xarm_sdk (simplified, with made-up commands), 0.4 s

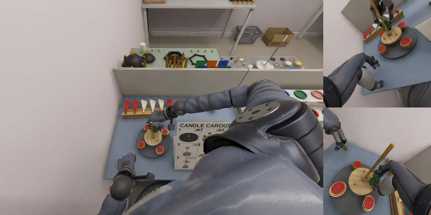R 410 -211 872, -5 15 -99, 77 64 6, 18, tips 15 30 124, 24 63 125, 6 62 125, -10 43 56, -22 41 51. L 308 -12 849, 0 0 -100, -91 42 0, 44, tips 15 -17 125, 24 -76 126, 6 -76 125, -10 -40 66, -22 -39 59. Base. Head -35 55. Camera 109 -42 1575, 46 -33 -82, -58 -81 0
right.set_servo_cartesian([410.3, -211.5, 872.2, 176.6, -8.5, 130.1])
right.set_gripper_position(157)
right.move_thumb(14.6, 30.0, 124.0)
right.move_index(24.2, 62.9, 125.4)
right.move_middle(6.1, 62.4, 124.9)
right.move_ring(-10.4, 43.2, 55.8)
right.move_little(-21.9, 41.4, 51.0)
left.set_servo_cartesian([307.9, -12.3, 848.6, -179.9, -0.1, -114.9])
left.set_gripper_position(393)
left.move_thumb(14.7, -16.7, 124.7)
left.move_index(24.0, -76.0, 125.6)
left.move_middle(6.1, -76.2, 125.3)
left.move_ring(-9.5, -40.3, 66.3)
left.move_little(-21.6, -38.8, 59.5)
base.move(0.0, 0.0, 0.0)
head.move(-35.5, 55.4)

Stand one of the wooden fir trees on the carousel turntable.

right.set_servo_cartesian([411.1, -212.7, 860.7, 176.3, -10.0, 130.1])
right.set_gripper_position(25)
right.move_thumb(15.0, 42.9, 120.2)
right.move_index(23.2, 57.3, 123.9)
right.move_middle(6.4, 55.0, 122.5)
right.move_ring(-10.8, 42.8, 55.2)
right.move_little(-21.1, 40.5, 51.8)
left.set_servo_cartesian([307.9, -12.4, 848.6, -179.9, -0.1, -114.9])
left.set_gripper_position(396)
left.move_thumb(14.6, -16.8, 124.7)
left.move_index(24.0, -75.9, 125.6)
left.move_middle(6.1, -76.8, 125.5)
left.move_ring(-9.6, -40.2, 65.6)
left.move_little(-21.5, -38.8, 59.6)
head.move(-35.4, 55.4)
